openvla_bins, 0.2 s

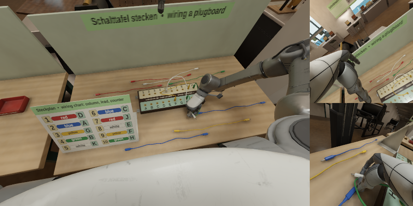R 248 79 753, 13 68 72, -85 45 -27, 0, tips 18 42 123, 20 65 124, 7 48 68, -11 47 60. L 12 -308 341, 0 51 86, 18 84 -50, 73, tips 9 10 133, 16 -112 134, 6 -47 80, -11 -44 71. Base. Head -10 59. Camera 1496, 0 -51 -86

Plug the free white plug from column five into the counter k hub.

128 128 128 128 128 128 0 128 128 128 128 128 128 128 128 128 128 128 128 128 128 128 128 128 128 182 128 128 128 128 128 128 128 128 128 128 128 128 128 128 128 128 128
